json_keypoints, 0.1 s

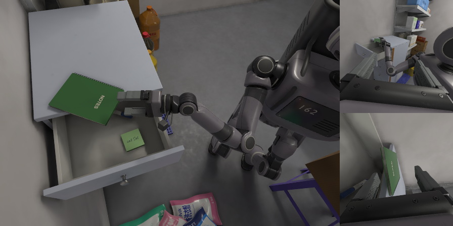R 445 -637 201, 41 -90 -12, 3 -11 99, 87. L 360 97 385, -16 -98 -7, -98 16 -6, 94. Camera 698 -406 767, -46 -13 -88, -43 90 9
{"right": {"points": [396.3, -528.5, 214.8, 443.8, -631.0, 147.7, 447.2, -643.1, 254.0]}, "left": {"points": [379.4, 215.0, 393.7, 304.3, 106.1, 381.9, 416.5, 87.5, 389.0]}}

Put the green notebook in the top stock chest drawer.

{"right": {"points": [418.5, -547.7, 210.8, 456.3, -654.0, 144.7, 458.9, -666.4, 247.9]}, "left": {"points": [379.6, 214.8, 393.6, 304.4, 105.9, 381.7, 416.7, 87.3, 388.9]}}
